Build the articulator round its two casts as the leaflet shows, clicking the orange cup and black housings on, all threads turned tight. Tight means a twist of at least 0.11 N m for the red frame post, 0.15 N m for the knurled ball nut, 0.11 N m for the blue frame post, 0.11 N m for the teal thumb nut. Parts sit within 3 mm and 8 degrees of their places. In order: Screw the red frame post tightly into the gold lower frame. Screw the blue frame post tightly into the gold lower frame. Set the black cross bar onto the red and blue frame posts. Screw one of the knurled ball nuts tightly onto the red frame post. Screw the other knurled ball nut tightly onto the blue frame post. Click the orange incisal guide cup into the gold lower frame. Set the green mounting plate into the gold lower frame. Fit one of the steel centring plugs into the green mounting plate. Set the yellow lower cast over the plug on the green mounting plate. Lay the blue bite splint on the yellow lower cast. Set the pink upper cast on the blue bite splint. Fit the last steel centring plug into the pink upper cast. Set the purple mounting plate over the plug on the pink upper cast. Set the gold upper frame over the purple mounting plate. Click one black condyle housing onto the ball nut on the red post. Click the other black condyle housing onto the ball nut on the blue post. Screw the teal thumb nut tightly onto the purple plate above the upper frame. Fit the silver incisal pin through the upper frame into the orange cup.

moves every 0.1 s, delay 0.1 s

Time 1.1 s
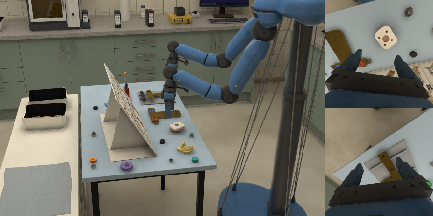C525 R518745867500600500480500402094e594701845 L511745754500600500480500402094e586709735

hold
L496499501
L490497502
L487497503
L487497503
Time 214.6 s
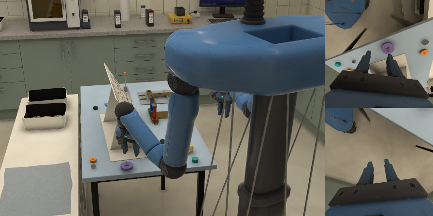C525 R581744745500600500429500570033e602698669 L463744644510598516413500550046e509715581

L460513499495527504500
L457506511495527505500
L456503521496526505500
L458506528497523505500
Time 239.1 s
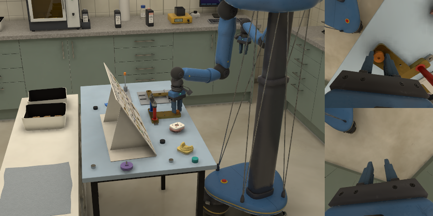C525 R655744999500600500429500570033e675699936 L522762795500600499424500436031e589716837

hold
hold
L501499500
hold
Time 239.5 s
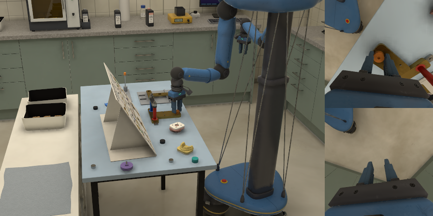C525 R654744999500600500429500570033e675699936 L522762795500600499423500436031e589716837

hold
hold
L500500500
hold
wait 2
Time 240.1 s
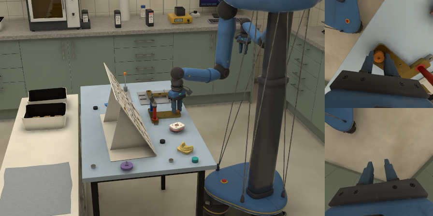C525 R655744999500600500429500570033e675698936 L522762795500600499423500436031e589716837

L500500500500500500540
L500500500500500500540
L500500500500500500540
L500500500500500500540
L500500500500500500540
L500500500500500500527
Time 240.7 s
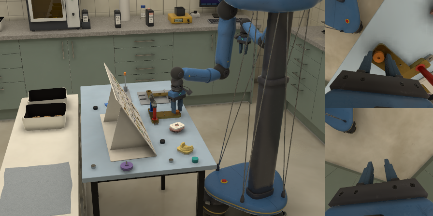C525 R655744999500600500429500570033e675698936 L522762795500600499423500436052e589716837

hold
hold
L500498500
L498494503
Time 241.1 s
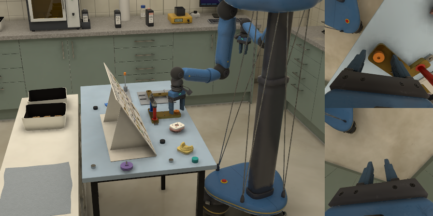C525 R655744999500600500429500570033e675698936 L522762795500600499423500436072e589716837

L494491508500499500500
L489493514500498500500
L483496521500497500500
L476498528500497500500
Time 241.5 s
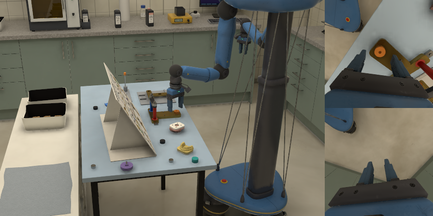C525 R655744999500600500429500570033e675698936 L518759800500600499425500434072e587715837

L470499532500497500500
L466499533501496500500
L462499532501495500500
L458499529501495501500
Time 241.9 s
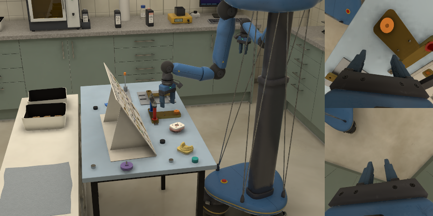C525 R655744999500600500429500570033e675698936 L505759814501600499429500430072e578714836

L455498525501495501500
L453498518501495501500
L451498512500495501500
L450498506500495500500
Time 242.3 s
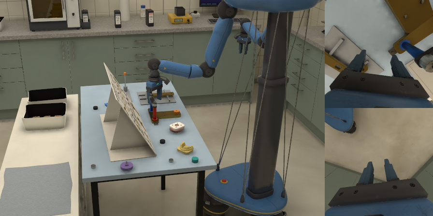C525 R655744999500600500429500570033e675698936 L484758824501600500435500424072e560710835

L450498501501496501500
L453498497501496501500
L458498494500496501500
L464498494500497501500
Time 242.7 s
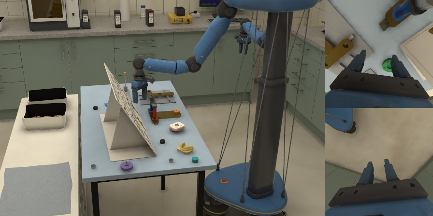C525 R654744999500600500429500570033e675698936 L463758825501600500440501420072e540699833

L471498494500498501500
L479498495500498501500
L486499496
L493499498
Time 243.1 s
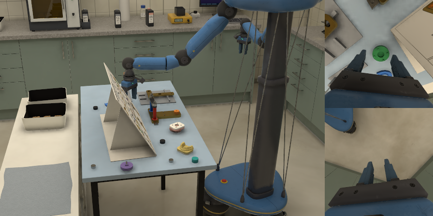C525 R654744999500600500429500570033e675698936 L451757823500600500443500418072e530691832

hold
hold
hold
hold
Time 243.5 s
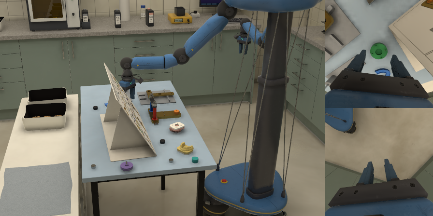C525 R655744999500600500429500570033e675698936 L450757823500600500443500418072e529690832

hold
L500507500
L501514500
L501517500
